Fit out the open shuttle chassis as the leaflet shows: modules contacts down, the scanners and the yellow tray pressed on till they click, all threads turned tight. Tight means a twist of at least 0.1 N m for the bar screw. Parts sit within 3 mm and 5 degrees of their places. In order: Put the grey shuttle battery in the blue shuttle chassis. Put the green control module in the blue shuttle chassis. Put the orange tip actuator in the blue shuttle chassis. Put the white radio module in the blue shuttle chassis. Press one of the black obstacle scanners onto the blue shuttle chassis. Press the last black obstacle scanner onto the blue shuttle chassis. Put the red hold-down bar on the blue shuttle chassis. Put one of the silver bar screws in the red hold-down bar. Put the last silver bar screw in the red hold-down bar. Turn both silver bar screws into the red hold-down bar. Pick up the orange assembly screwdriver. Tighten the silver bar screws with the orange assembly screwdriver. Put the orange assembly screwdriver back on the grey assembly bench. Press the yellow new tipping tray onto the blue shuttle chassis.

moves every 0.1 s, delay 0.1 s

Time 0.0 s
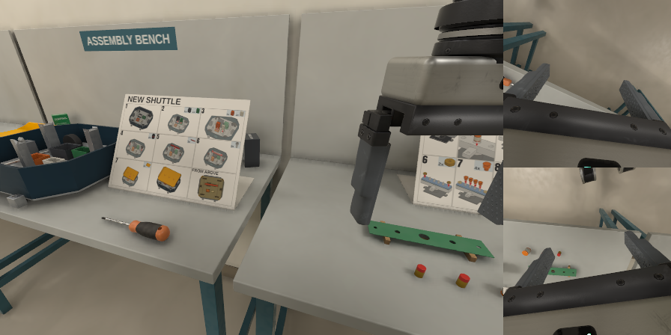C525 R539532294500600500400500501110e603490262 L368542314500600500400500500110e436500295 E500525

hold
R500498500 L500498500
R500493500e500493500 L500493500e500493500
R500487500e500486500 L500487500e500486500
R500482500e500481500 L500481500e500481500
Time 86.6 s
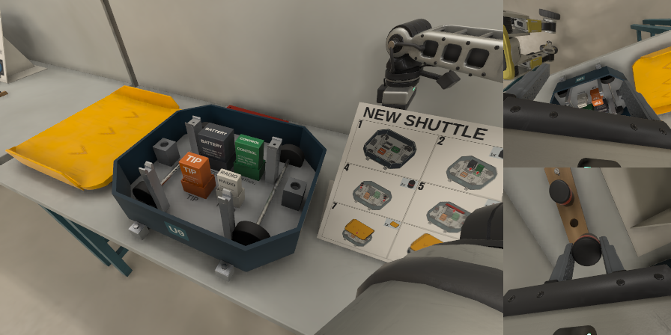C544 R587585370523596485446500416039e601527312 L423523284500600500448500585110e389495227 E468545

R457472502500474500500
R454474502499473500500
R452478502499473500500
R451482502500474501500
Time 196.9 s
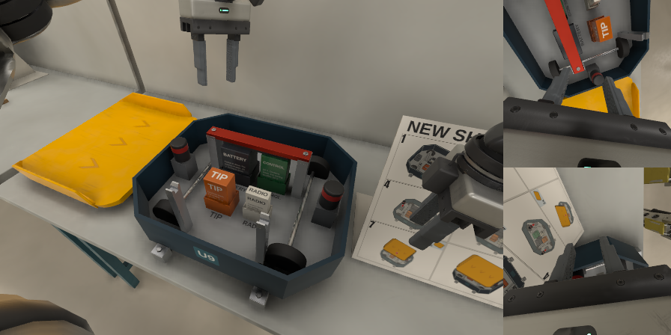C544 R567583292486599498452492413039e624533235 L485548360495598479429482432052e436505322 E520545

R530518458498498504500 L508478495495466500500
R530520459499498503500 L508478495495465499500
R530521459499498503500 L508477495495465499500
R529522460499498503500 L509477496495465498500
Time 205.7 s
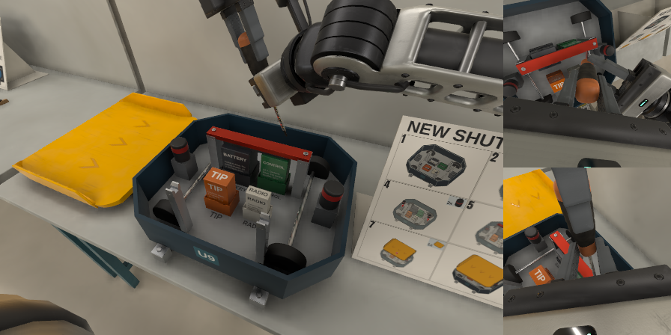C544 R507547352470555578579469552027e588522279 L503537353540591485556463426028e425500317 E520545

hold
hold
hold
R502497496
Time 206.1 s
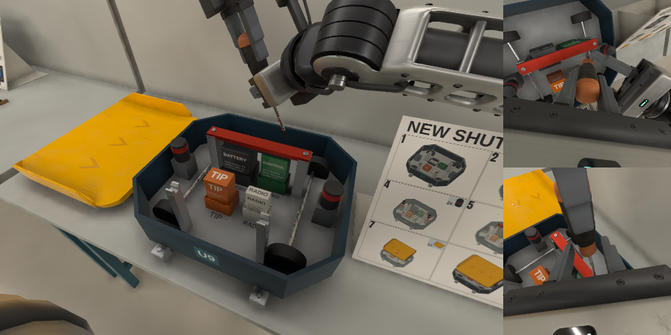C544 R507547352470555578579469552042e588522279 L503537353540591485556463426028e425500317 E520545

R504493490
R507487482
R510482475
R510483475
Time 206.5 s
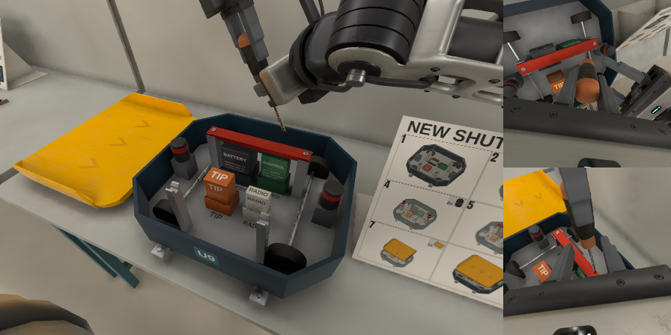C544 R510541345470555578579469552042e593519276 L503537353540591485556463426028e425500317 E520545

R507487482
R504493490
hold
R501499500
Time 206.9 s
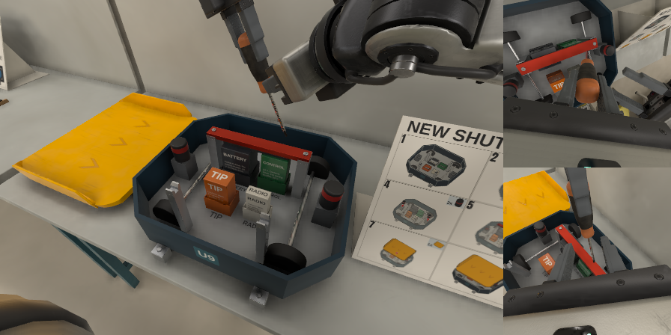C544 R512538339470555578579469552042e596517273 L503537353540591485556463426028e425500317 E520545

hold
R500500500
L497499501501500501500
L492497504502499504500
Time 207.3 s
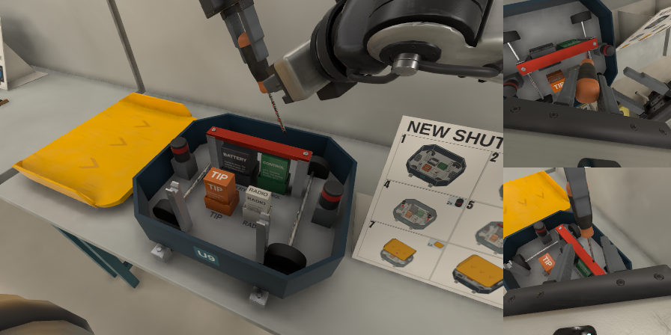C544 R512538339470555578579469552042e596517273 L502537353539591486556464426028e425500317 E520545

L482495509503497508500
L472493515504496514500
L463495520505495518500
L460499522506495520500
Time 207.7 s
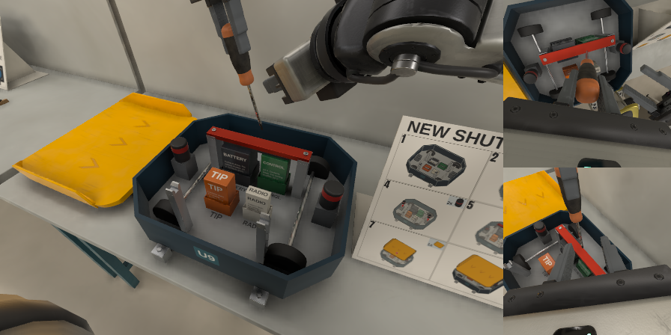C544 R512538339470555578579469552042e596517273 L491534360521597493566481427028e427496316 E520545

L463505519505496518500
L472509514504498514500
L483510509502499508500
L494509504501500503500
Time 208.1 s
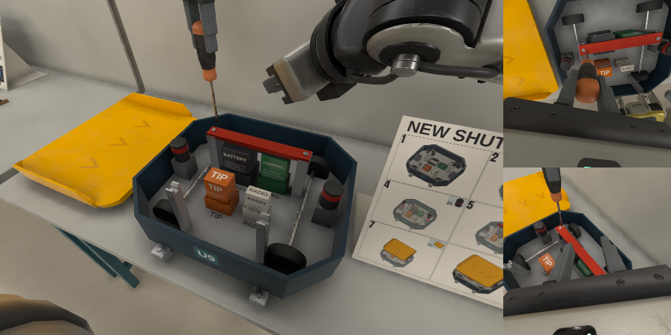C544 R512538339470555578579469552042e596517273 L478538366501600500571499429028e428495316 E520545

L499507501e499499499
hold
L500500499
hold
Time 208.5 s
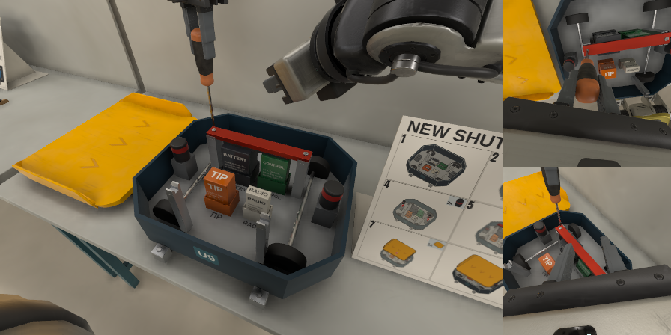C544 R512538339470555578579469552042e596517273 L478539366500600500571500429028e428495315 E520545

hold
hold
L500502499
L500504499
L499505499
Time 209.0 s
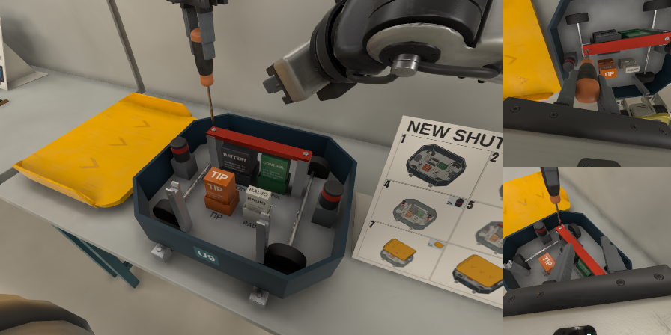C544 R512538339470555578579469552042e596517273 L478540366500600500571500429028e427495315 E520545

L499506499
L500506500
L500505500
R500500500 L500505500
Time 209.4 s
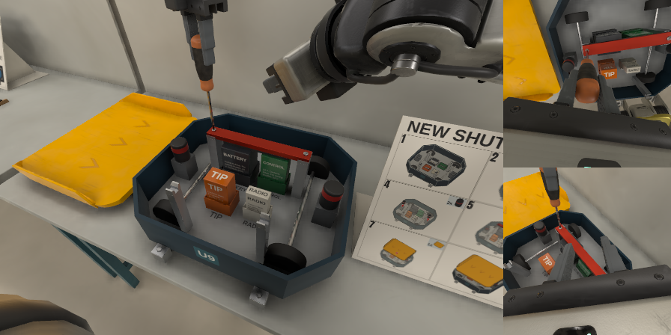C544 R512538339470555578579469552042e596517273 L478542366501600500571500429028e426496316 E520545

L500506501500502500500
L500506501500511500500
L500506501500522501500
L499506501500527501500
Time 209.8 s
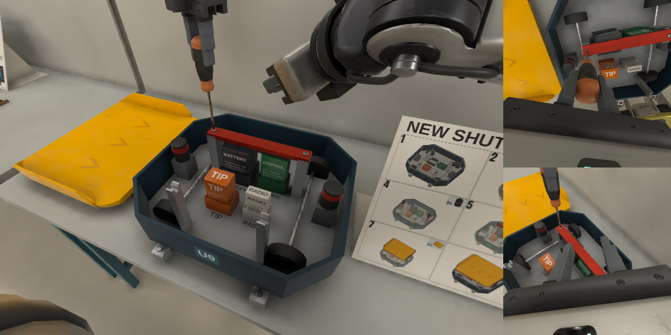C544 R512538339470555578579469552042e596517273 L478542366500600501562500422028e426497316 E520545

L499506501500528500500
L499506501500528500500
L499506501500527500500
L499506501500521501500
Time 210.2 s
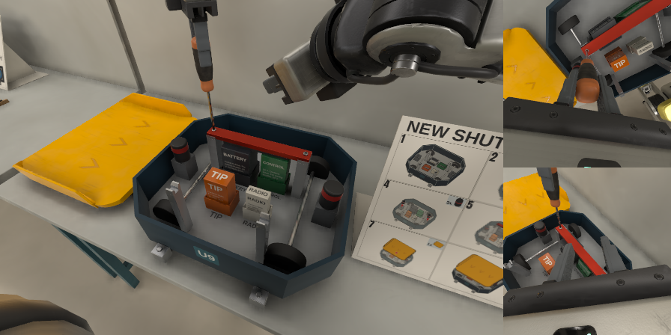C544 R512538339470555578579469552042e596517273 L478542366501600501527500404028e426499317 E520545

L500506501500515501500
L500506501500512501500
L499506501500512500500
L500500501500498500500
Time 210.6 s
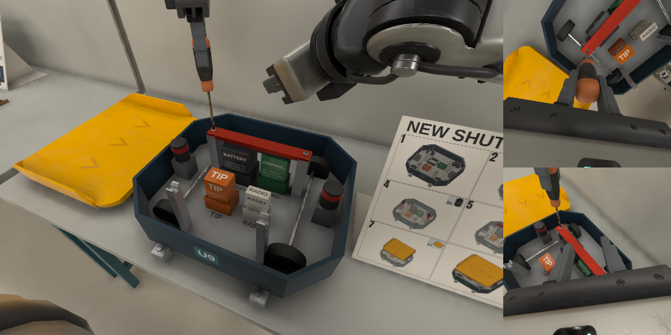C544 R512538339470555578579469552042e596517273 L478542366500600501507500400028e425499317 E520545

hold
hold
hold
hold
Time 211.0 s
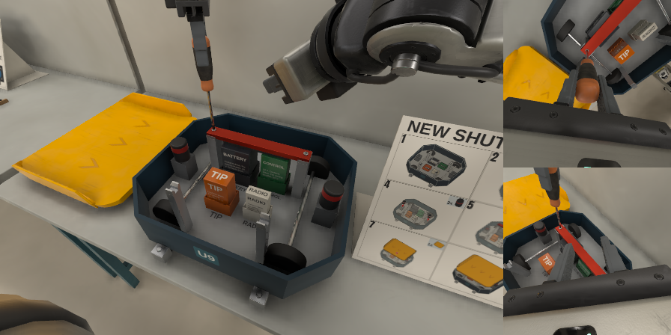C544 R512538339470555578579469552042e596517273 L478542366500600500511500401028e426499317 E520545

R507498498 L500495500
R515495494 L501489500
R528491489 L507484497
R539489486 L516482493
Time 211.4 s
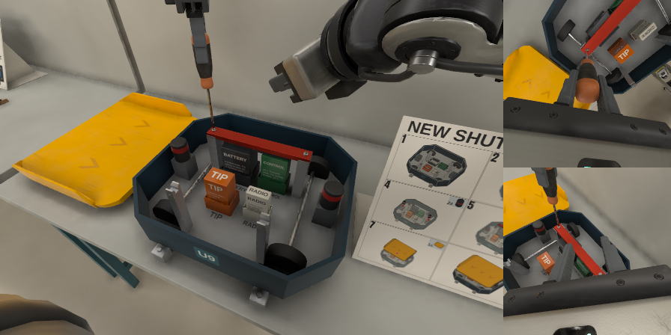C544 R516536337470555578579469552042e602517268 L478539366500600500511500401028e427498317 E520545

R545489484 L530483487500499500500
R547490483 L541486483
R547493483e531504457 L546490480500498500500
R547497483e528505454 L547493480500498500500
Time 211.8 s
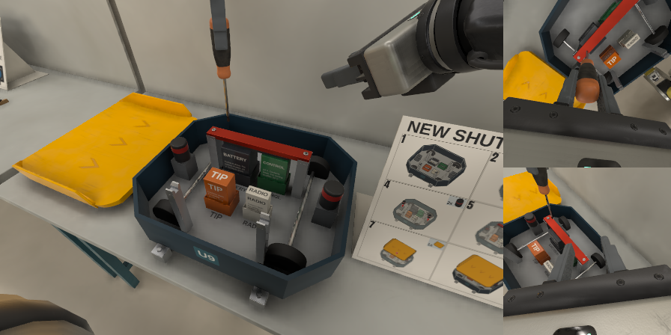C544 R536531330470555578579469552042e616519251 L492532360500600500512500401028e438493317 E520545

R547500482e524507452 L547497480500498500500
R547504482 L547502480
R547508483 L547507480500498500500
R546511484 L545510482e534499497
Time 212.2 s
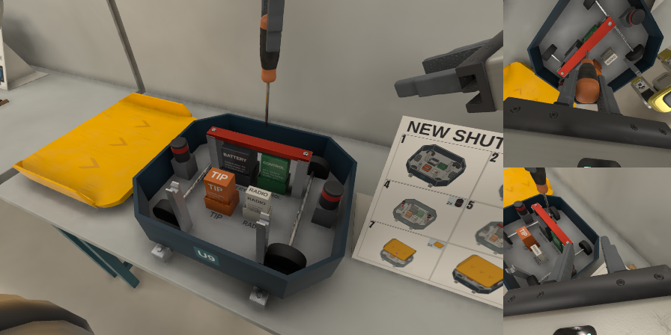C544 R557532322470555578579468552042e625524229 L513532350500600500515500401028e453492317 E520545

R542511485 L539512484500499499500e529500496
R536511487 L529513488500499499500
R525508491 L515512493
R515505495 L505510498
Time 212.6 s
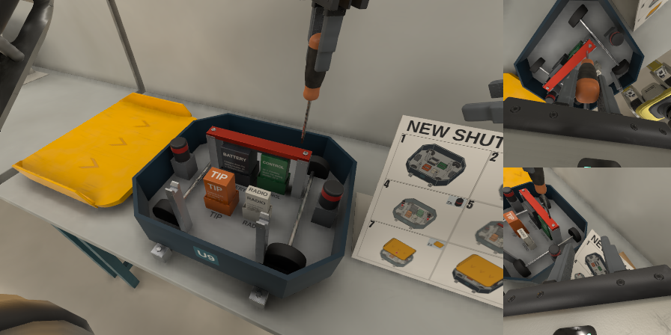C544 R573536316470555578579469552042e627527215 L528537344500600500517500401028e462492316 E520545

R506502498 L500506500
hold
R500500500
L500500500
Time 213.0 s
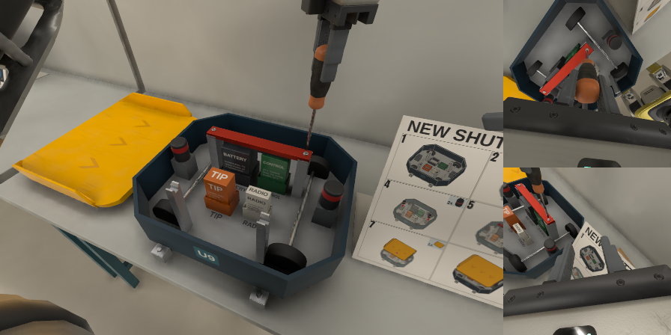C544 R577538315470555578579469552042e627528211 L529540344500600500517500401028e463493316 E520545

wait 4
R499500500
hold
hold
hold
L500502500
L499505500
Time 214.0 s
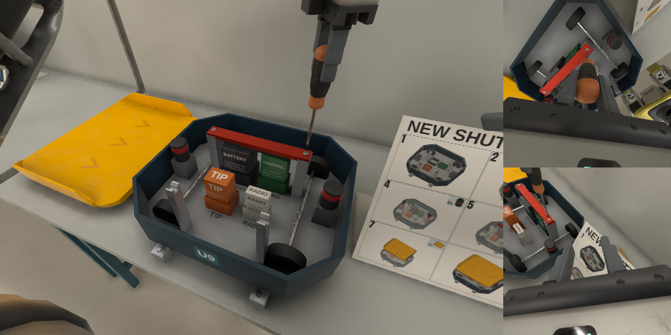C544 R577538315470555578579469552042e627528211 L529540344501600500517500401028e462493316 E520545

L499507500
L500506500
L500505500
L500506501500502501500
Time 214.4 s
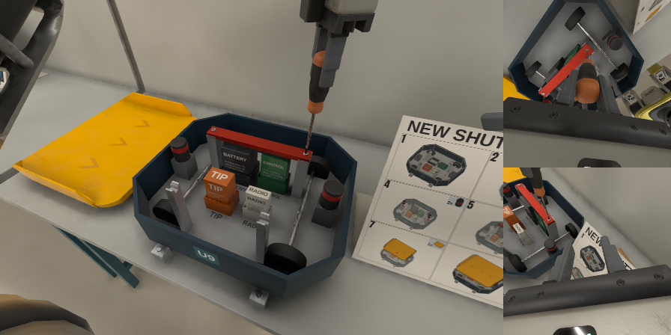C544 R577537315470555578579469552042e627528211 L529542344501600500517500401028e462494317 E520545

L500506501500511501500
L500506501500521501500
L500505501500527501500
L499505501500528501500
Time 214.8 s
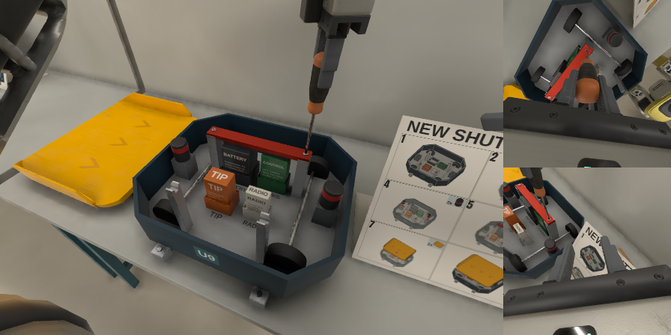C544 R577538315470555578579468552042e627528211 L529542344501600500496500400028e462495318 E520545

L499505501500528500500
L499505501500528500500
L500505501500522501500
L500500501500499500500
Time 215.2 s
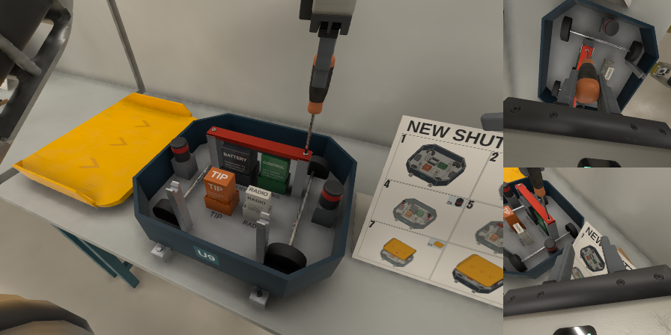C544 R577538315471555578579469552042e627528211 L529542344501600500462501408028e462497318 E520545

hold
hold
L500500500
hold
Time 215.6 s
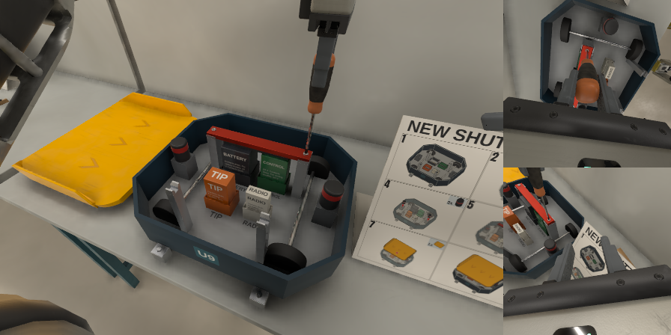C544 R577537315471555578579469552042e627528211 L529542344501600500463500407028e461497318 E520545

hold
R495499502 L500496500
R488496504 L500491500
R477492509 L497487501499497500500
R464489513 L493485502497491499500
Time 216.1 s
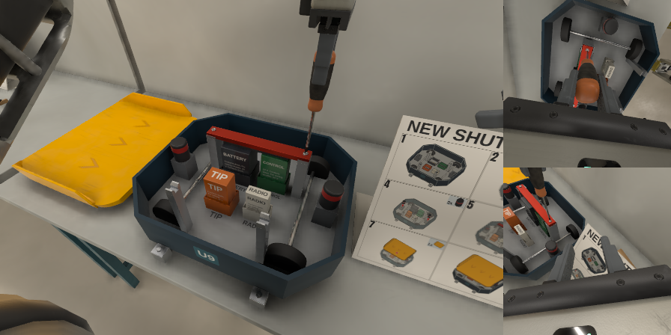C544 R574537315470555578579469552042e627527213 L529540344501600500462500407028e462496318 E520545

R456489516 L485487504493483498500
R454490517 L477491506490474497500
R453492518e484486550 L473495508489470496500
R452495518e480486549 L473497508489469494500
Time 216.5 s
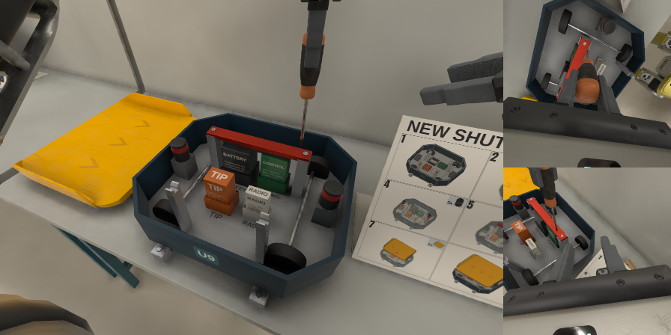C544 R554532323470555578579469552042e622522239 L521535346506599489493490401028e454496319 E520545

R452499517e476488547 L474499508490469493500
R453503517 L474501509491470492500
R453506517 L476502510492472491500
R453510517 L478504510494474491500e460507495
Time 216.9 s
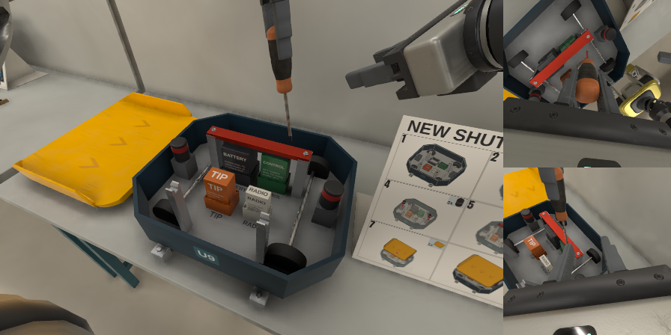C544 R533532331470555578579469552042e610518259 L510534350525595482536474411028e436499320 E520545

R457511516 L483504507496480493500e468504494
R462511513 L489502504497487495500
R472509509 L495501502499493498500
R483506506
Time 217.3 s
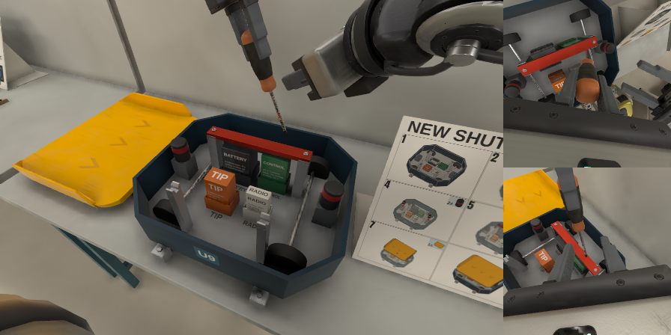C544 R515537338470555578579469552042e597518272 L503536353538591485555464425028e426501318 E520545

R492503503 L500499500500500500500
hold
hold
hold
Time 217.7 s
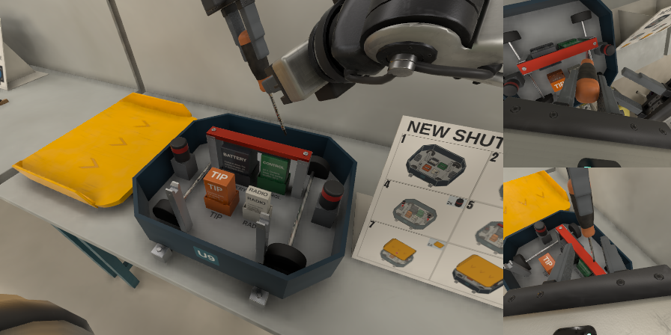C544 R511538339470555578579469552042e595519274 L503536353539591485556464425028e426501318 E520545

hold
R498503506
R496507512501499500500
R494511516
R493513518
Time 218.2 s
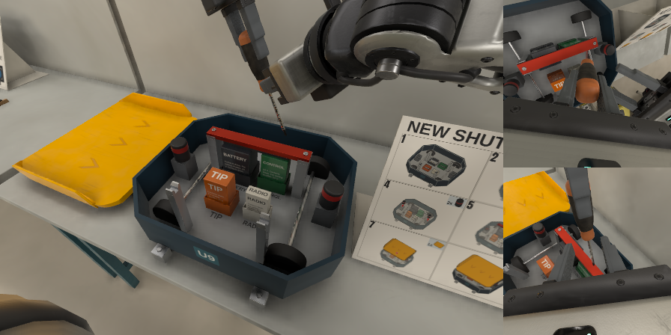C544 R510541344470554578579468552042e593521275 L503536353538591485556464425028e426501318 E520545

R492513518
R493511516
R495509513
R496507509e495501503
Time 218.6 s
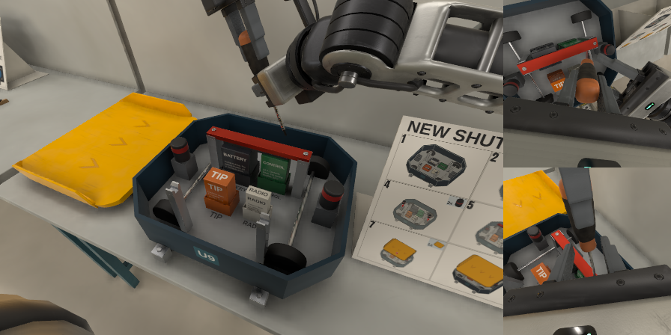C544 R507546351470554578579468553042e589524278 L503536353538591485556464425028e426501318 E520545

R498504505
L500500500
hold
R500500500500500500468
hold
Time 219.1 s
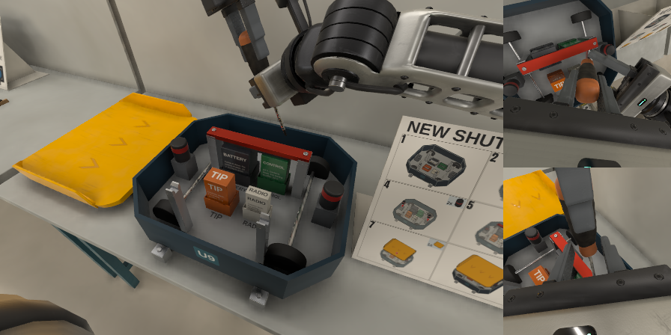C544 R507547353470554578579468553042e588524279 L503536353538591485556464425028e426501318 E520545

hold
hold
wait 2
L500500500500500500524
hold
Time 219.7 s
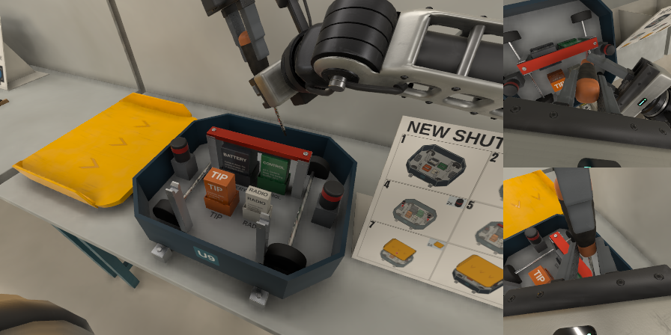C544 R507547353470554578579468552027e588524279 L503536353538591485556464425037e426501318 E520545

hold
hold
L499497501
L497492501
L494484502
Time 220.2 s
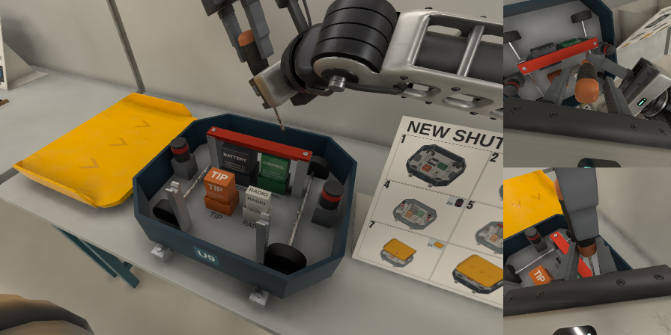C544 R507547353470554578579468553027e588524279 L503535353538591485556464425052e426501318 E520545

L490476504
L488473504
L488473504
L490477504
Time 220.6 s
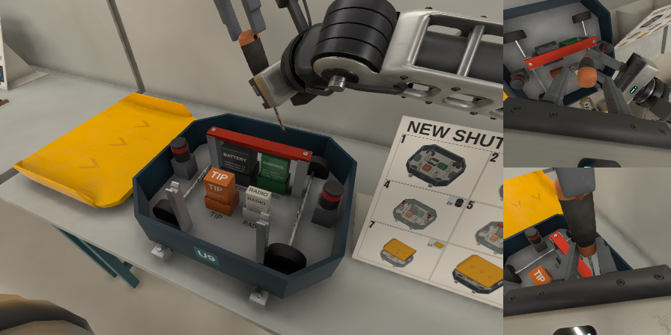C544 R507547353470554578579468553027e588524279 L498525355539591485556464425052e427497316 E520545

L494484502
L497492501
hold
hold
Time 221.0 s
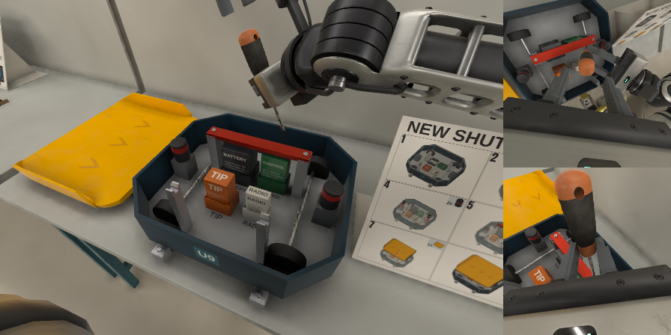C544 R507547353470554578579468553027e588524279 L496519356538591485556464425052e428496316 E520545

L500500500
hold
R504501496498502498500 L496502500500498501472
R510504491495505496500 L489505499501495502500
R517508482490509494500 L476510499502489505500
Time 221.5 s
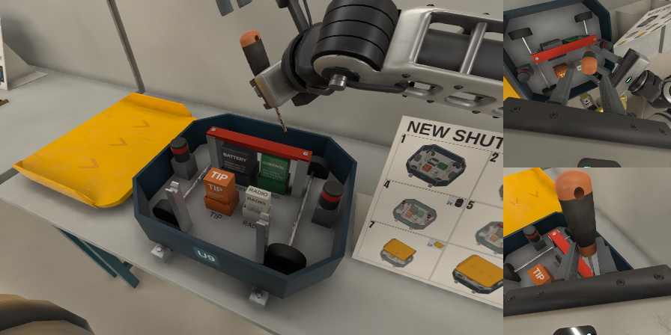C544 R509548351474558577580468551027e588523279 L493520356537592487559465427025e425496315 E520545

R527512473483514492500 L463516498502483508500
R533515466479519491500 L454520497501480510500e464504483
R535516463477521493500 L451522497500479510500e466505482
R536517461477523496500 L451523496499478510500
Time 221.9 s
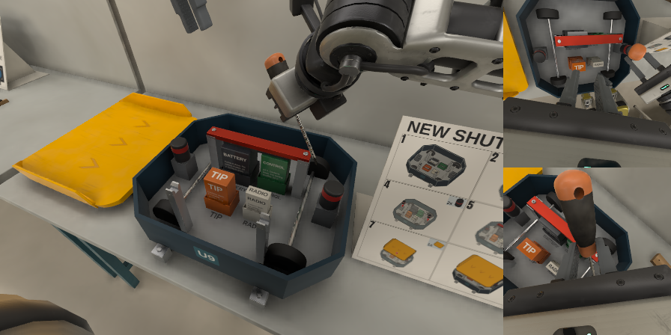C544 R522554337499580560588472538027e589517277 L475528355527596498582476447024e411498309 E520545

R537518460478526499500 L451524496499478509500
R536519458480528502500 L452525496499479507500
R535520457482530504500e518505489 L453526496498479506500
R535521458484531505500e523507485 L454526495498479505500
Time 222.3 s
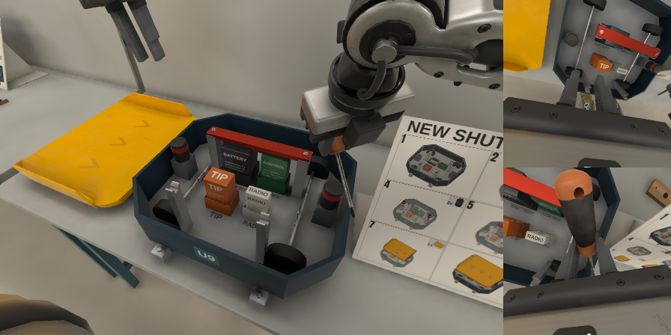C544 R538562319516594530598482505027e595518274 L453539354516599504596486478024e397505301 E520545

R535522459487532505500e526501480 L454527495498479504500
R534523460491532505500e528503476 L455528496498479503500
R533523461494533504500e528509474 L456529496498479502500
R533524461495533504500e530513469 L457529495499479501500
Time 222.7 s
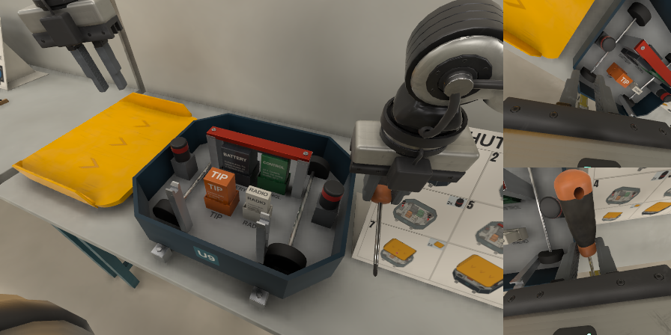C544 R552572301517598509591488460027e607521263 L433552352510599505599490511024e387517293 E520545

R532525462495533503500 L457530495499479500500
R531526462495533503500 L457531496499480500500
R531526463496532504500 L458532496499480500500
R530526464496532505500 L459532496500479499500
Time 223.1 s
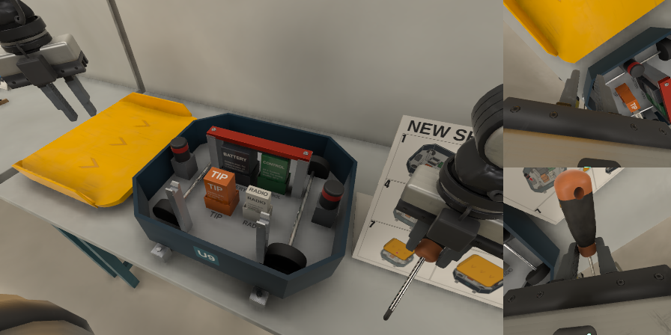C544 R566583284512599495561489422027e619528246 L414566350509599506590489541024e380530283 E520545

R529527464496533505500 L459532496501479499500
R528528465496533505500 L460533496501479499500
R527529466496532506500 L461534496500479498500
R527530467497531507500 L461535497501479498500
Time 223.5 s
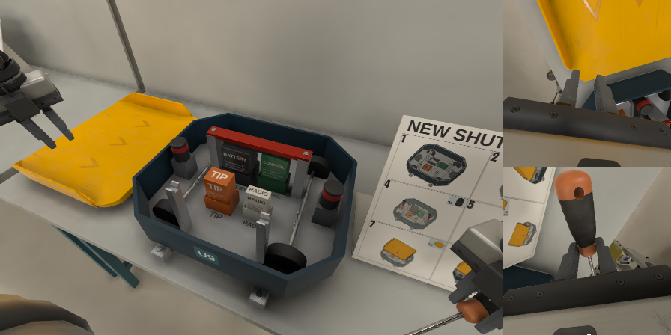C544 R579596269498599486517487402027e626534221 L396580348509599510572487568024e377539273 E520545

R527530468498532508500 L461535497502479498500
R526529469498531508500 L463533497502481498500
R525528472499530508500 L467530497502483499500e500512489
R520526478500524506500 L473525498502486499500
